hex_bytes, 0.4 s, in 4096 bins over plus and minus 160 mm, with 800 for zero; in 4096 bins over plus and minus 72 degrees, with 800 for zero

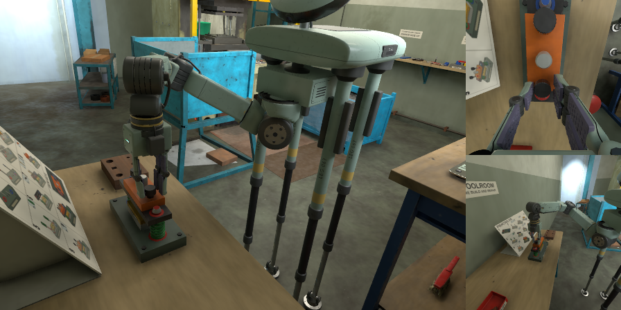R -157 381 581, 0 100 0, 80 0 60, 32. Base. Camera 523, 3 44 90, 100 -7 0

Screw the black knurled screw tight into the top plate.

7DD8297FA7FE80B3E9BAF800800800
